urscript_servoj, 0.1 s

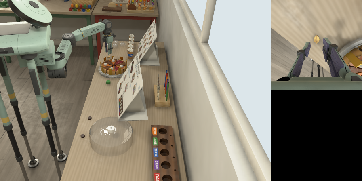R joints -80 99 87 59 84 98 -10, 640 502 65, 0 -1 -100, 51 -86 0, 36. Torso joints 601. Base. Camera 369 -1531 1045, 21 80 -57, 97 -24 2
servoj([-1.4026, 1.7300, 1.5099, 1.0287, 1.4601, 1.7088, -0.1773])
rq_move(178)
set_torso([0.601])
set_base([0.000, 0.000, 0.0000])

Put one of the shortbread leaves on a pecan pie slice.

servoj([-1.4105, 1.7161, 1.5184, 1.0494, 1.4725, 1.6854, -0.1863])
